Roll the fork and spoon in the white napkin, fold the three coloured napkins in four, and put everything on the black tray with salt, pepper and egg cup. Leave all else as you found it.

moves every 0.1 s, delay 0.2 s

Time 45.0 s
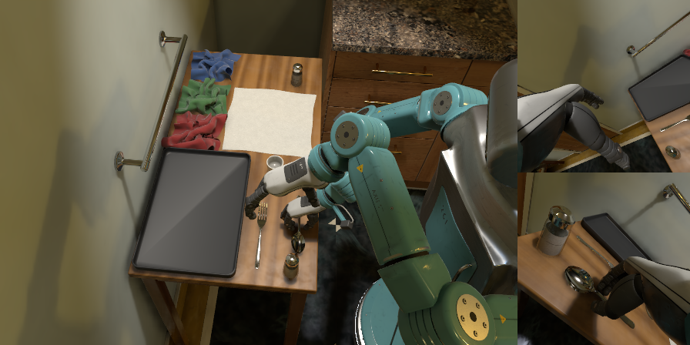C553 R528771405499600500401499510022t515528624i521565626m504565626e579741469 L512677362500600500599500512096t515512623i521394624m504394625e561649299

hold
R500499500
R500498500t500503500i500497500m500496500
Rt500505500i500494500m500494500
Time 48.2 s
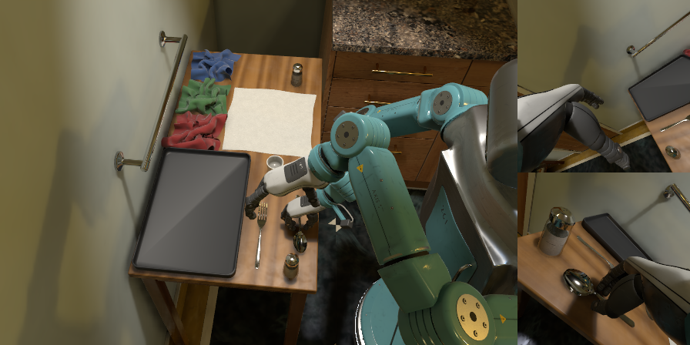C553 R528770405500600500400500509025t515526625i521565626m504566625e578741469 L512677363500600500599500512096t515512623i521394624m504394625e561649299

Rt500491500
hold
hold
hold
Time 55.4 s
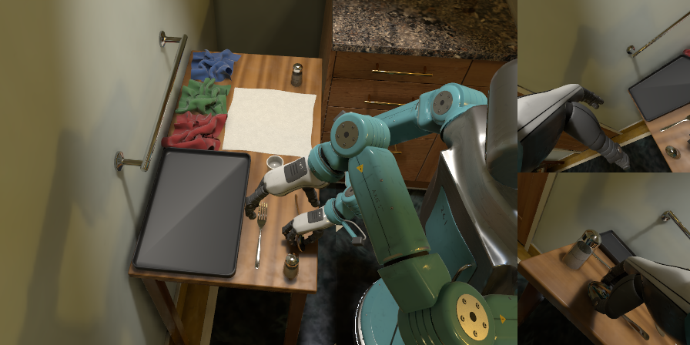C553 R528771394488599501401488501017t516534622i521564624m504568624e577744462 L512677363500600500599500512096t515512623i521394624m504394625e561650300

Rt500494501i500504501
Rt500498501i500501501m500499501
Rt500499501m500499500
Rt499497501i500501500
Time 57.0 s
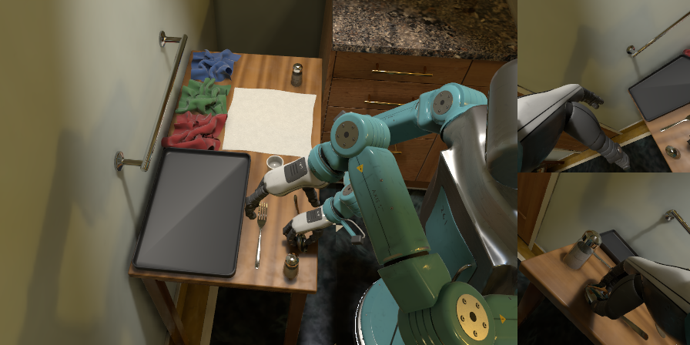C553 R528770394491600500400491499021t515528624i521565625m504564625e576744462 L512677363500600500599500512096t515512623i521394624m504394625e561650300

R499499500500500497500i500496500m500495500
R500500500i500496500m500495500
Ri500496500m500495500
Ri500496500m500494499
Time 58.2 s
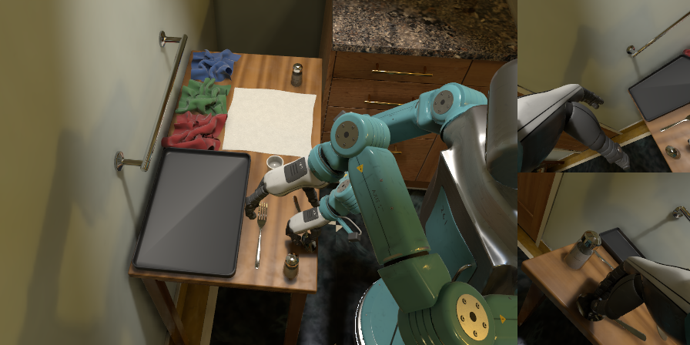C553 R528770394497600500400497498003t516531623i521550624m504550624e575743462 L512677363500600500599500512096t515512623i521394624m504394625e561650300

Rt500504501
Rt500505501
R500499500t500506500
R500498500t500508500
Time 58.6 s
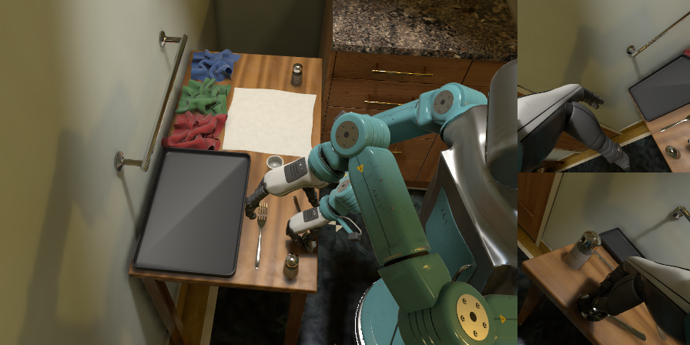C553 R528770394497600500400497498002t515534625i521551626m504551626e575743462 L512677363500600500599500512096t515512623i521394624m504394625e561650300

R499495500500499499500t500508497i499495498m500497498
R499492500t501514495i499489496m500494497
R500491502500498499500t502520491i498484493m501491496
R501490504500497498500t502520492
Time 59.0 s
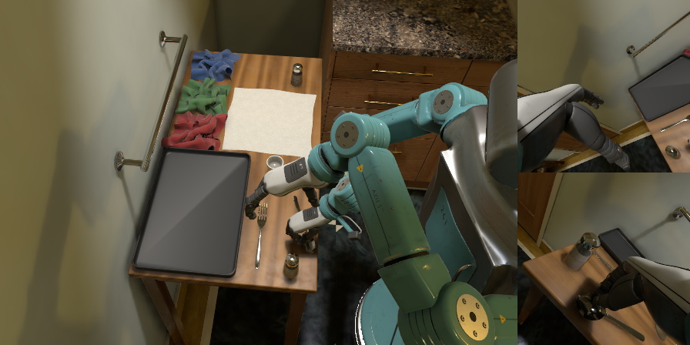C553 R528768394498600500400498497000t515538625i521551626m504551625e574742462 L512677363500600500599500512096t515512623i521394624m504394625e561650300

R502490509500496498500t502519492m501496497
R503491513500495499500i496493496
R504492516500494500500
R505492517500494500500m500495498
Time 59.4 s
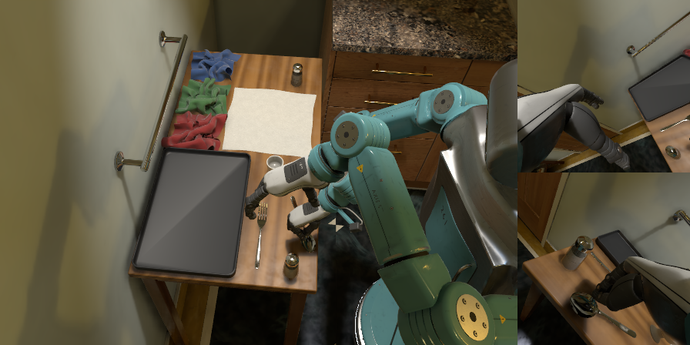C553 R529764396500600500400500492000t515545622i524544624m505548624e573741464 L512677362500600500599500512096t515512623i521394624m504394625e561650300

R504493514500495500500i499488494
R503495510500497500500
R502497505500498500500t505510496i501491496m500495497
Rt504502499i502497499m500498499
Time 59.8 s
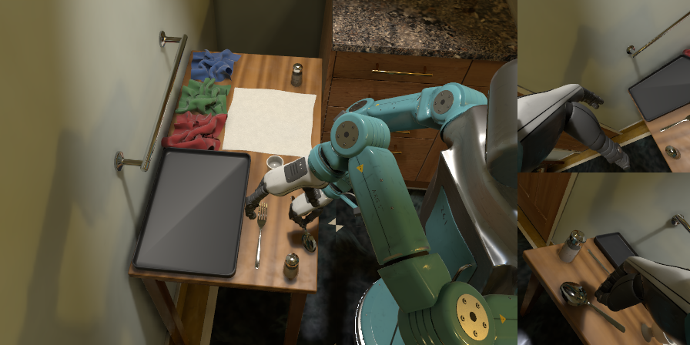C553 R530761402499600500401499484000t512546622i519548625m504550625e576737472 L512677363500600500599500512096t515512623i521394624m504394625e561650299

Rt503496501i503501501m499500500
R499500500
Rt501497500i501501500m500501500
Rt501497500
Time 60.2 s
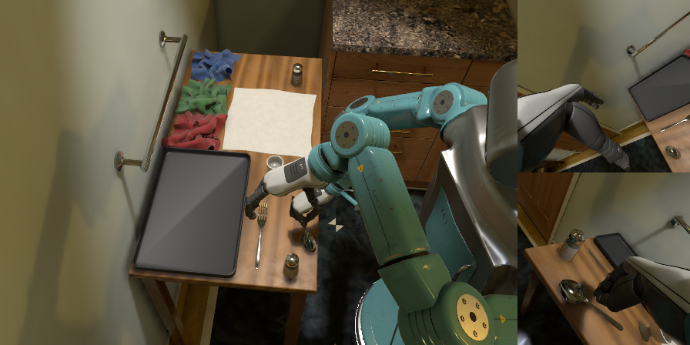C553 R531761403500600500401500483000t513544622i522550625m503550625e576736474 L512677362500600500599500512096t515512623i521394624m504394625e561650299

Ri501501501m500501500
Rt501497501i501507502m500499500
Rt501488503i501519504m501493491
Rt500468504i499537503m502487473
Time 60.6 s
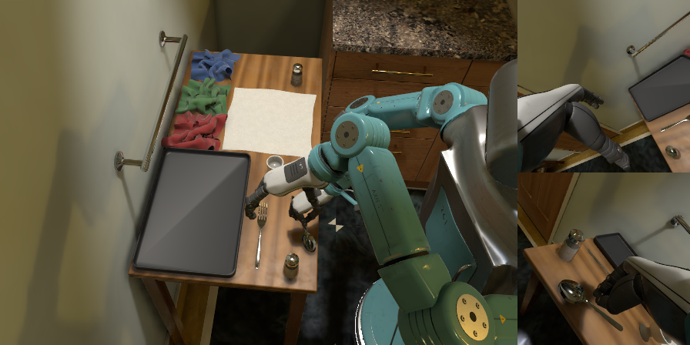C553 R530761403500600500401500483000t513541622i523549625m503551625e576736474 L512677363500600500599500512096t515512623i521394624m504394625e561650300

Rt501458501i496543499m502492458
Rt501459498i495534497m501501461
Ri496523495
Ri496511496
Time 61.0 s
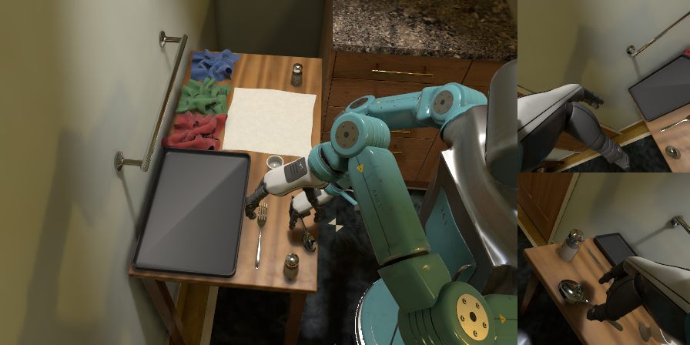C553 R530761403500600500401500483042t514507626i521590628m506538590e576736474 L512677363500600500599500512096t515512623i521394624m504394625e561650300

Rt500495499m500501498
hold
Rt501500500i499499500m500500499
Rt501506502i499499500
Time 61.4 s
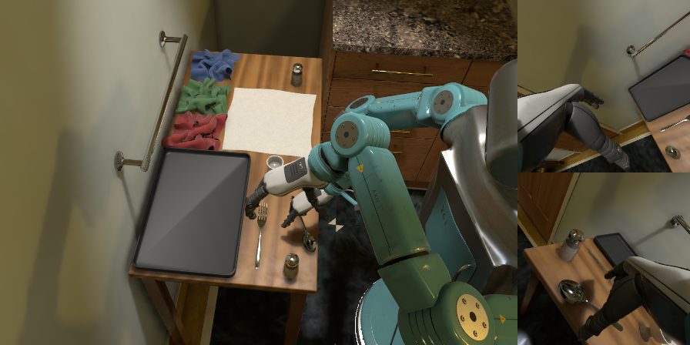C553 R530761403500600500401500483070t514487623i516602625m506544575e576736474 L512677363500600500599500512096t515512623i521394624m504394625e561650300

R500500501t501507502i499496501
R501501501t500504501i499501499
R501501501500499500500t500505500i500500499
R501501501t500504500i500496499
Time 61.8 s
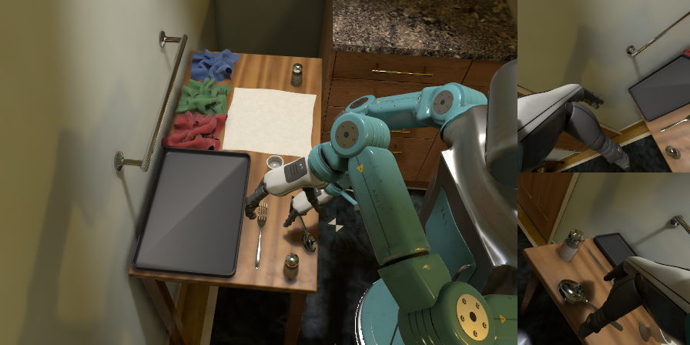C553 R531761403500600500401500483062t515493625i515596627m506543574e576736474 L512677363500600500599500512096t515512623i521394624m504394625e561650300

R500501502500498500500t500505500
Rt500507499i500496498
R500501502t500507498i500495493
R501501501500499499500t500506497i500492488
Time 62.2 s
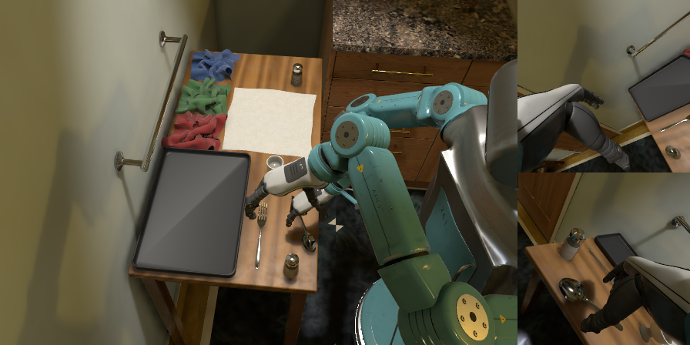C553 R531761404499600500402499481054t516498625i515591626m506543574e577735475 L512677363500600500599500512096t515512623i521394624m504394625e561650300

R501501501500498500500t500506493i500496491
R500501501500498500500t500509486i500497492
R501502501t500510486i500496492
R501501502500499500500t500511490i500495493
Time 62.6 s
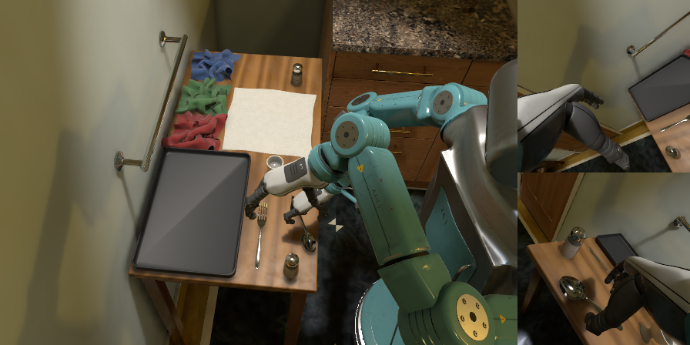C553 R531761405500600500402500479041t516507619i516583615m506543574e577735476 L512677363500600500599500512096t515512623i521394624m504394625e561650300

R501501502t500505495i500495495
R500501501500499500500t501508498i501492499
R500502501500498500500t500500499i500497499
Rt501504499i501495499m500500498
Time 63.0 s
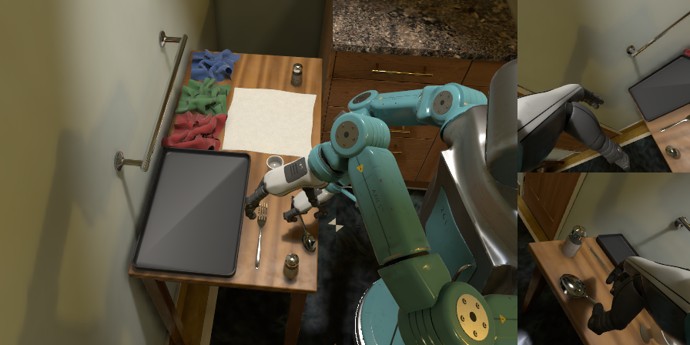C553 R531762405500600500402500478027t516519607i516577607m506543574e578734478 L512677363500600500599500512096t515512623i521394624m504394625e561650300

R501501501t500502500i500497500m501500500
R501502501t501508500i500496501
R500503501500499500500t501507500i500496501m500500501
R500504501t501502500i501495500
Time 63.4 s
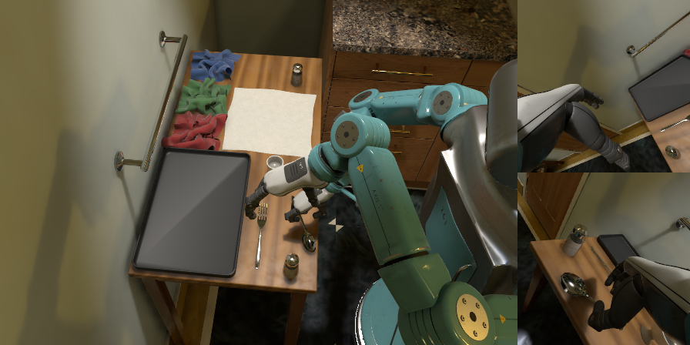C553 R532763406500600500403500476020t517522606i517571607m506543573e579734478 L512677363500600500599500512096t515512623i521394624m504394625e561650300

R500504500t501500500i501495500
R500504500t500499500
R500504500t500502500i500498500
R500504500t499499500e500498502
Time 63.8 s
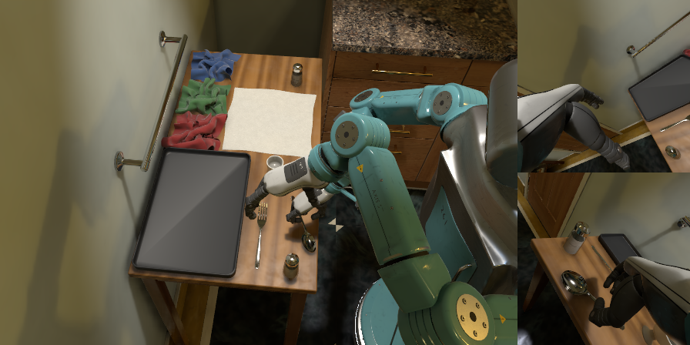C553 R532764406500600500403500476013t518527606i518566608m506543574e580734479 L512677363500600500599500512096t515512623i521394624m504394625e561650300

R500504500t500503499i500496498m500500499
R500504500t500500499i500499500m500500501
R500505500t500503499i500497499m500500499
R500504500t500501501i500502501m500500501
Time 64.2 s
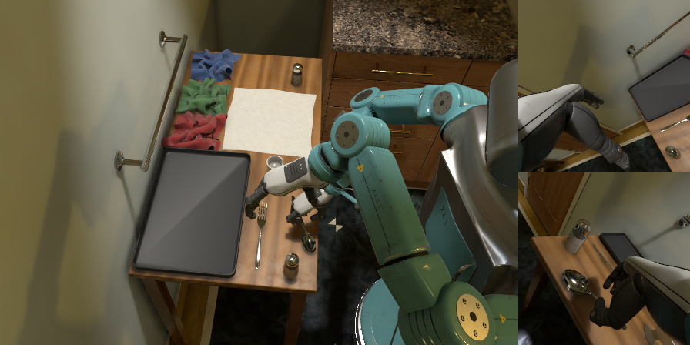C553 R532766406500600500403500476010t517529606i518563607m506543574e580733479 L512677363500600500599500512096t515512623i521394624m504394625e561649300

R500504500
R500503500
R500503500
hold
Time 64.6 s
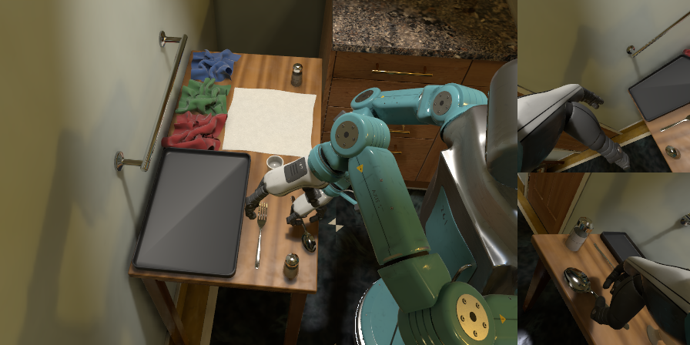C553 R531768406500600500403500476009t517530607i518564608m506543574e581734480 L512677363500600500599500512096t515512623i521394624m504394625e561649300

hold
hold
R500501500
R500502499
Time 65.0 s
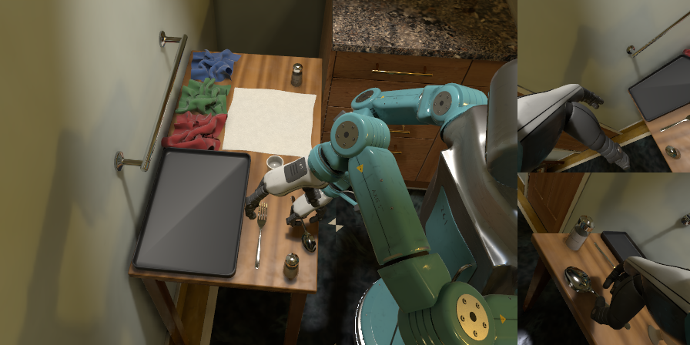C553 R531768406500600500403500476009t517530607i518565608m506543574e581734480 L512677363500600500599500512096t515512623i521394624m504394625e561649300

R500504499
R500506499
R500508499
R500508498
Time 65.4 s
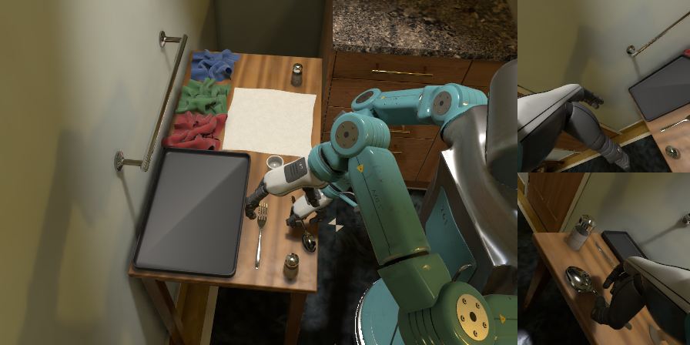C553 R532769405500600500403500476009t517530607i518565608m506543574e581734479 L512677363500600500599500512096t515512623i521394624m504394625e561649300

R500508498
R500507499
R500505499
R500503499
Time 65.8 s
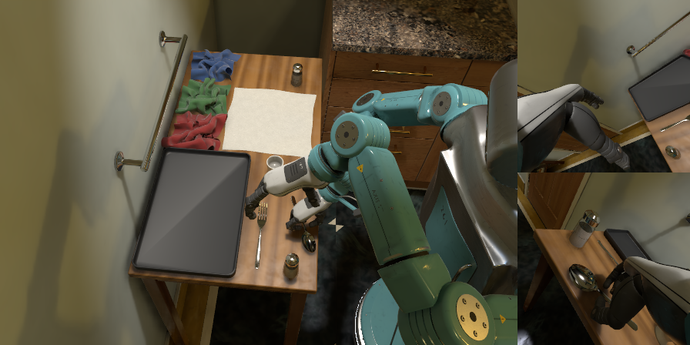C553 R532773405500600500403500476009t517530607i518565608m506543574e582736479 L512677362500600500599500512096t515512623i521394624m504394625e561649300

hold
R500501500
hold
R500500500500500499500
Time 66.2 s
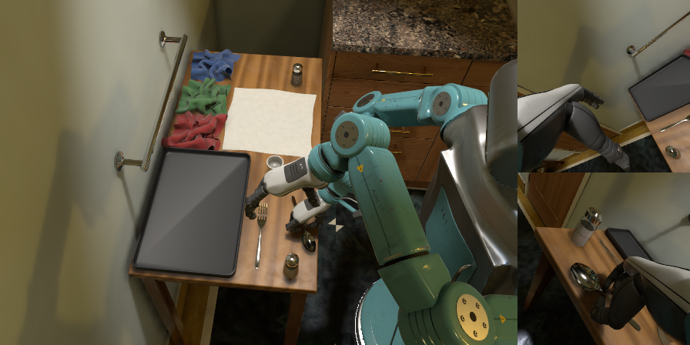C553 R531774404500600500403500476009t517530607i518565608m506543574e583736478 L512677363500600500599500512096t515512623i521394624m504394625e561649300

hold
hold
hold
Rt500505500i500495500
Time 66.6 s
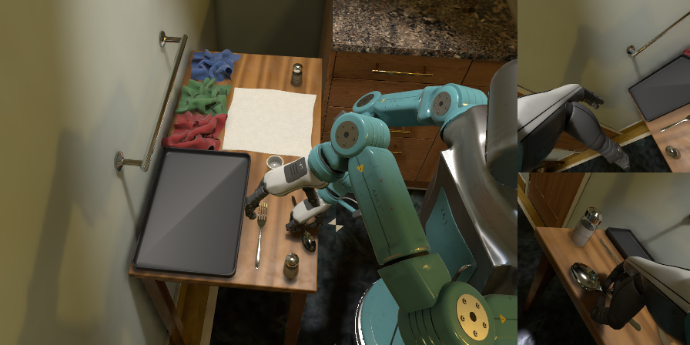C553 R532774405501600500403501476009t517530607i518565608m506543574e582736478 L512677363500600500599500512096t515512623i521394624m504394625e561649300

hold
Ri500495500
Ri500495500
Ri500495500
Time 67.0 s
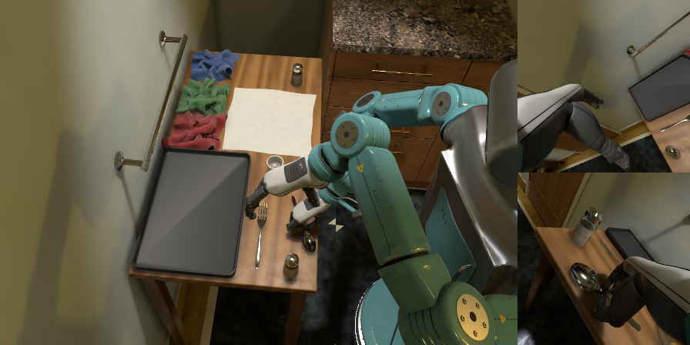C553 R532774404501600500403501476003t517534607i518561608m506543574e582736478 L512677363500600500599500512096t515512623i521394624m504394625e561649300

Rt500501500i501495500
Rt500502500i501494500
Rt500503499i501494499
Rt500501499i500499499
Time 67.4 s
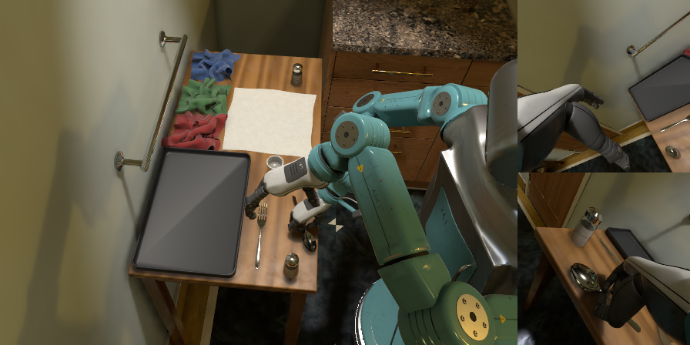C553 R532774404501600500403501476000t517535607i519556608m506543574e582736478 L512677363500600500599500512096t515512623i521394624m504394625e561649300

Ri500498498m500500499
Rt501503498i501496497m500500497
hold
Rt501504498i501496498m500500497
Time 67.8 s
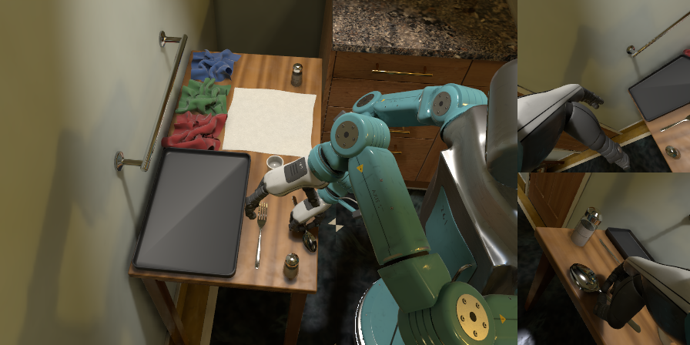C553 R532774404501600500403501476000t517536606i519554608m506543574e582736478 L512677363500600500599500512096t515512623i521394624m504394625e561649300

Rm500500497
Rm500500497
Rt500504498m500500497
Rm500500497
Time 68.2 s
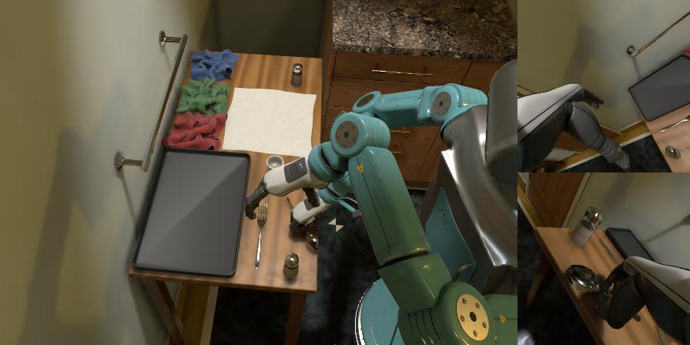C553 R532774404501600500403501476000t518536606i520552607m506543570e582736478 L512677363500600500599500512096t515512623i521394624m504394625e561649300

hold
Rt501504498i500497499m500500497
hold
Rm500500497
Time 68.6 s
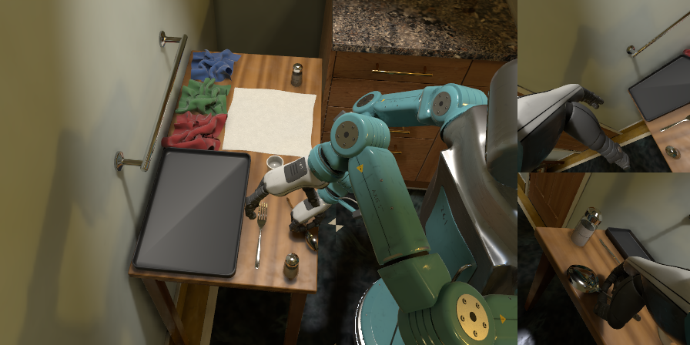C553 R532774404501600500403501476000t517536606i520552607m506543567e582736478 L512677363500600500599500512096t515512623i521394624m504394625e561649300

hold
hold
R499499500m500501499
R499497501
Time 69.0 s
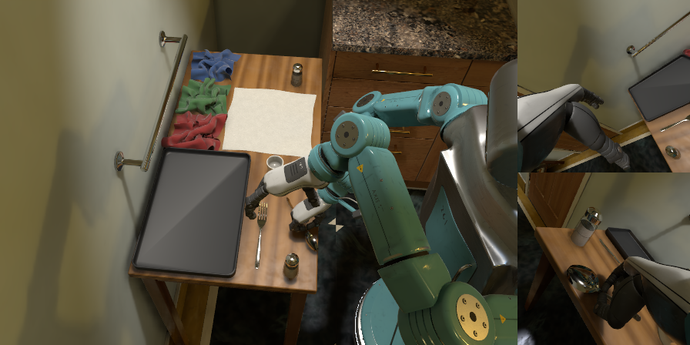C553 R532774404501600500403501476000t517536606i519552607m506544564e582736478 L512677363500600500599500512096t515512623i521394624m504394625e561649300

R498495501
R498494501500501501500
R497494502i501496498m500501500
R495494503500502500500
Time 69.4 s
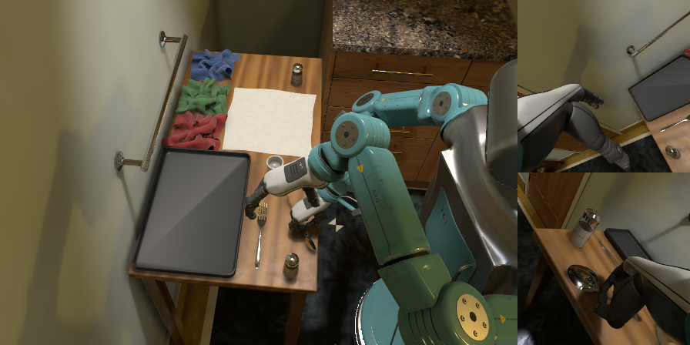C553 R531772405500600500403500476000t518537605i519552608m506544563e582736478 L512677363500600500599500512096t515512623i521394624m504394625e561649300

R494494505500502500500
R492494506500503500500t500504499
R492495507500503500500
R492495507500503500500
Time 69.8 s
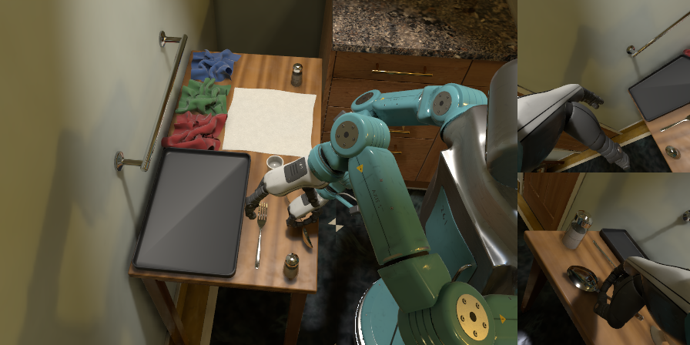C553 R529770406500600500402500478000t518537605i520551608m506545563e581735479 L512677363500600500599500512096t515512623i521394624m504394625e561649300

R492495507500503500500
R493496507500503500500
R494497506500503500500
R495497504
